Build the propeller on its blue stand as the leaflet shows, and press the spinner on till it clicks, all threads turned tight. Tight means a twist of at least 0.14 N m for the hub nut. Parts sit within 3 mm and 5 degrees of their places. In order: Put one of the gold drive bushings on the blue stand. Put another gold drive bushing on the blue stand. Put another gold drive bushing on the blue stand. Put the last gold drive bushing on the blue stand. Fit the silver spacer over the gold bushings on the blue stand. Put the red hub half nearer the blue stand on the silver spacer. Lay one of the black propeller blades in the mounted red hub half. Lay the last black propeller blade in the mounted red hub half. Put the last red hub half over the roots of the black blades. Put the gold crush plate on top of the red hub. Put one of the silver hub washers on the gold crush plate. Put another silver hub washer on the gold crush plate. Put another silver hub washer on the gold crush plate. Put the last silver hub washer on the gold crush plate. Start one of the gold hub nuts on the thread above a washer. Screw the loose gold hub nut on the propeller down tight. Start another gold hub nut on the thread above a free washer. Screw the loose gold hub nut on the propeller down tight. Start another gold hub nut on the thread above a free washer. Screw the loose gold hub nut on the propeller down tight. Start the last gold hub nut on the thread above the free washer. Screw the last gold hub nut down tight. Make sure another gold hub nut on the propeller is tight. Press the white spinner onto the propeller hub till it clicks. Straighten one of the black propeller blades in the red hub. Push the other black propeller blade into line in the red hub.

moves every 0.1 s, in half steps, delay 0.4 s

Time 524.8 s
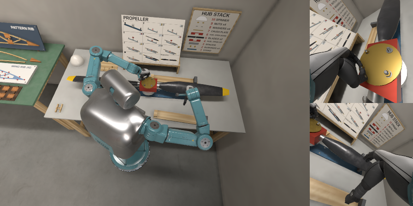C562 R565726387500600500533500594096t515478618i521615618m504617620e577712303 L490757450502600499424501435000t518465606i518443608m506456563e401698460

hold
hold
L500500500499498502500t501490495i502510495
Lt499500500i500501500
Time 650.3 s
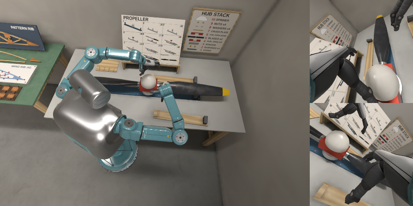C562 R527725395500600500525500597096t515478618i521615618m504617620e542712310 L500725443501600500413501450096t515537606i522370607m504370608e405681439

B512438563
B512441560
B511446555
L498500501 B509453548
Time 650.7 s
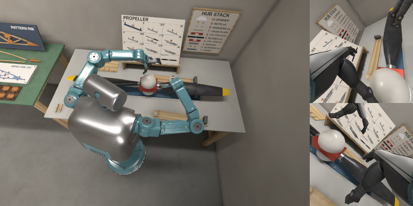C562 R539726408500600500507500600096t515478618i521615618m504617620e568712327 L504725450501600500424501435096t515537606i522370607m504370608e411681430

B507461540
B505471530
B503482519
hold
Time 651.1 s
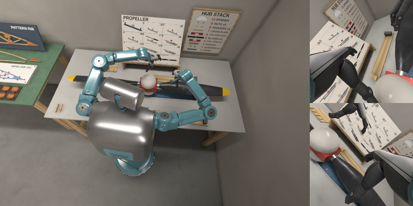C562 R548726423500600500489500599096t515478618i521615618m504617620e592712349 L507725458501600500437501422096t515537606i522370607m504370608e419681421

hold
hold
hold
hold
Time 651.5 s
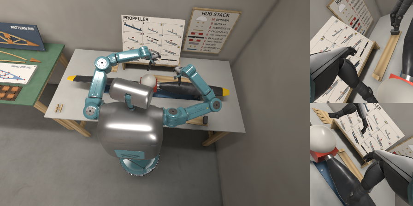C562 R552726430500600500481500598096t515478618i521615618m504617620e603712362 L507725462501600500444501417096t515537606i522370607m504370608e423681417

hold
hold
L477504499t500497503i499503503m500503503
L451508498498498501500t500491507i499509507m500509507
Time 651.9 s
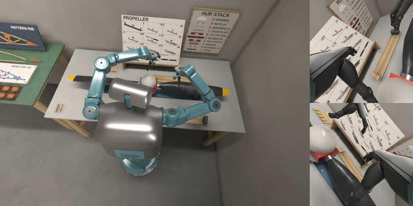C562 R551726430500600500481500598096t515478618i521615618m504617620e603712362 L507725462501600500443501418096t515537606i522370607m504370608e423681417

L418514498498494501500t500488509i500513510m500513510
L394518496499492502500t500489508i500513509m500513509e402500500
L379522495497490503500t500492505i500505504m500505504e393496491
L373522494495488504500t500495503i500504503m500504503
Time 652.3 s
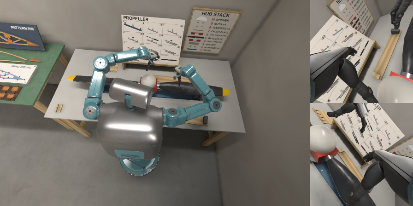C562 R551726430500600500481500598096t515478618i521615618m504617620e603712362 L505725462501600500443501418096t515536607i522371608m504370609e421681417

L369524494493488504500t500497502i500501500m499500500
L367522494493486504500t500501500i500506503m500504502
L367524494493486504500t500506497i500501501m500501501e401512461
L369524494493484504500t500501499e407514455
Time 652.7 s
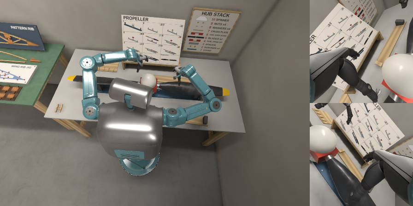C562 R551726430500600500481500598096t515478618i521615618m504617620e603712362 L480729460500600499449499414096t515523617i521384618m504383619e401681417

L369522496492484502500t500492503i500504501m500502501e412518449
L369524496492484502500t500480506i500511503m500507501
L369522496493484504500t500498501i500499500m500501500
L369524494491482505500t500505498i500494498m500498499
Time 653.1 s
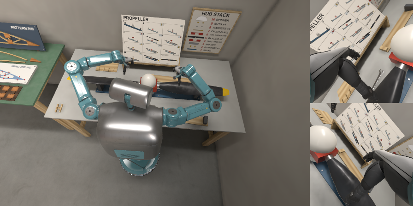C562 R551725430500600500481500598096t515478618i521615618m504617620e603712362 L452734459498600495458494409096t515524617i521387620m504386621e378684410

L369524496492484502500m500496499
L369524496493484504500e449524436
L369524494493484504500e454520439
L369522496494486502500e463524440
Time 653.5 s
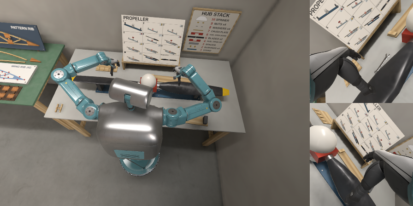C562 R551726430500600500481500598096t515478618i521615618m504617620e603712362 L423739457497599489470489405096t515513621i521391622m504389622e360689398

L369522496494488502500e467524445
L369522496494488502500
L377522495496490501500
L390520496497492503500
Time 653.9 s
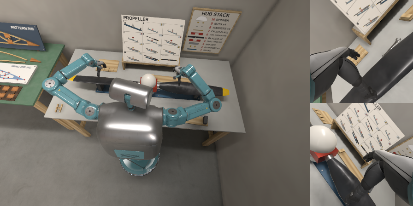C562 R551726430500600500481500598096t515478618i521615618m504617620e603712362 L395744456497599484481483403096t515520618i521386620m504386621e348695384

L415514496499494502500
L441510497498496501500
L468506499
hold
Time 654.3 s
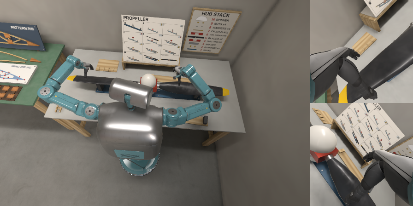C562 R551726430500600500481500598096t515478618i521615618m504617620e603712362 L371749455499598480488480403096t515520618i521386620m504386621e342700373

hold
hold
hold
hold
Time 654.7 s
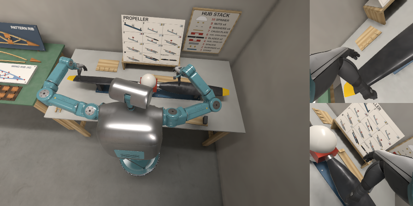C562 R551726430500600500481500598096t515478618i521615618m504617620e603712362 L357751454499598479492479403096t515520618i521386620m504386621e340702370

L500498500
hold
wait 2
L500520500
L500540500
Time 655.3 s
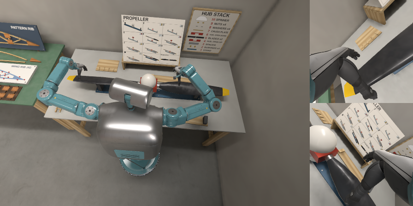C562 R551726430500600500481500598096t515478618i521615618m504617620e603712362 L357751454498598479492479403096t515520618i521386620m504386621e340702370

L499554498501498502500
L502556499
L502552499
L499542498
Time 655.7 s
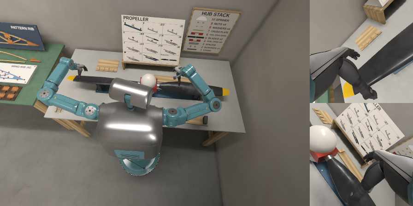C562 R551726430500600500481500598096t515478618i521615618m504617620e603712362 L357754454498598479492479403096t515520618i521386620m504386621e340702370

L498524494
L500508492
L499500490
L498498488
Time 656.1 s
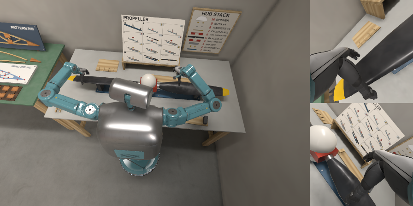C562 R551726430500600500481500598096t515478618i521615618m504617620e603712362 L357765454498598479493479403096t515520618i521386620m504386621e340704370

hold
L499498498
hold
hold
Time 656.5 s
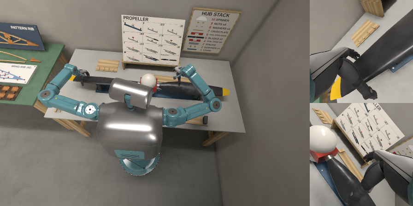C562 R551726430500600500481500598096t515478618i521615618m504617620e603712362 L357767452498598479493479402096t515520618i521386620m504386621e340705369

L499498498
L500498494
L500498492
Li500501500
L499500496
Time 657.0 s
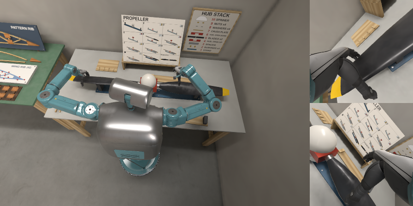C562 R551726430500600500481500598096t515478618i521615618m504617620e603712362 L357766451498598479493479402096t515520618i521386620m504386621e340705368

hold
Li500503501
Li500503502
Li500504502m500501501
L501498496
L500498492i500505502
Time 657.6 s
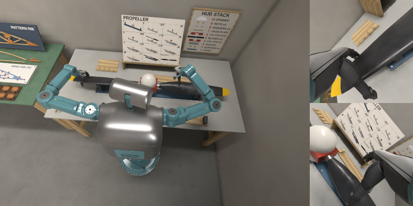C562 R551726430500600500481500598096t515478618i521615618m504617620e603712362 L357766450498598479493479402096t515520618i521384619m504385620e339705367

L499498490
L500498492m500502500
Li500505502
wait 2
L501500496i501505502
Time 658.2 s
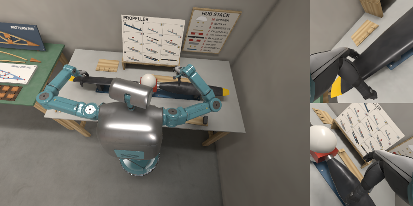C562 R551726430500600500481500598096t515478618i521615618m504617620e603712362 L357766449498598479493479402096t515520618i521385619m504385621e339705366

L500498494
hold
Li500505502m501500500
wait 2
R520506498t500502500i500499500m500498500 L502502506i500505502
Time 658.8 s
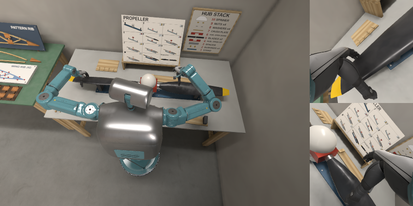C562 R551726430500600500481500598096t515478618i521615618m504617620e603712362 L357766448498598479493479402096t515520618i521386619m504386621e339705365

R545512497502502501500t500507502i500495502m500497501 L502500512m499500500
R574522496506506500500t500502500i500499500m500499500 L501480510
R596528494509508502500t500507503i500496502m500497501 L501458504i501501500
R611530494511510501500t500512504i500493503m500495501 L501440502i500497499
R619532493513512500500t500515504i500491503m500494501 L500430500i500496498
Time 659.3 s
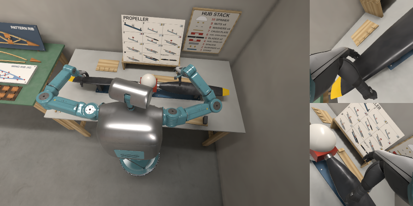C562 R554726430500600500481499598096t515479618i521615619m504616620e604712361 L357766449498598479493479402096t515520618i521389621m505386621e339705365

R623536492515512502500i500493502m500496501 L504428501500502500500
R623536492515514502500t500488496i500507498m500504500e489452428 L516432497502504499500
R623534492515514500500e490474453 L545434489506508498500i500499500
R624534494516514499500 L572440482508510500500
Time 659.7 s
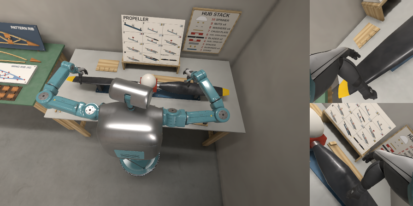C562 R575733429499600507488493599096t515489622i521608621m504611621e608705340 L357756450498598479493479402096t515520618i521389621m504386621e339704366

R623536492515514500500 L594448478510514499500
R621536493515512500500 L606454476514518498500e501486502
R613532495512510498500e500504500 L611460475515518495500e504482505
R601530495508508498500e506530513 L613464474515518493500
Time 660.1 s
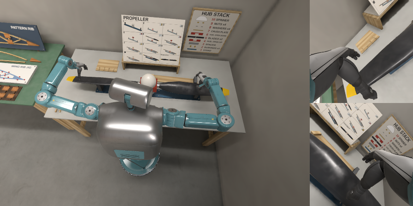C562 R598739428499599516496484599096t515485620i521611621m504613621e606695324 L361743449498598482489482402096t515520618i521387619m504386621e339702366

R576526496504506499500 L603470475511516495500
R552514499504504499500 L592474479508512498500
R527508498 L570482483506508498500
L547488490503506497500
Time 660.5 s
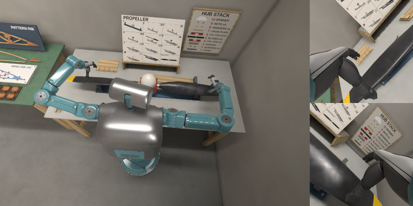C562 R625746427501596527505473596096t515480618i521613620m504614621e606694323 L383732445497600492478492403096t515520618i521386620m504386621e339699366

L524494495
hold
hold
hold
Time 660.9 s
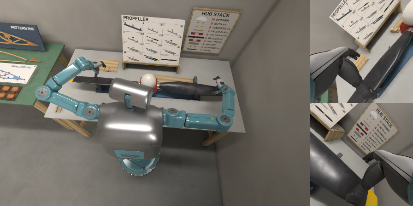C562 R637750427502596529508471595096t515480618i521613620m504614621e607700325 L404727440499600500468500405096t515520618i521386620m504386621e342696372

hold
hold
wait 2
R498518499
R499540498
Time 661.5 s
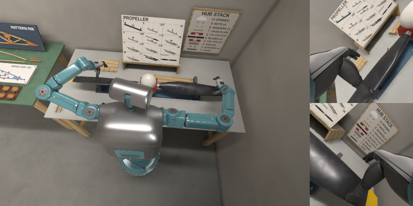C562 R637750427502596529508471595096t515480618i521613620m504614621e607700325 L406726440500600500467500405096t515520618i521386620m504386621e342696373

R500554500
R500558500499500498500
R500550500
R501540502
R502524506
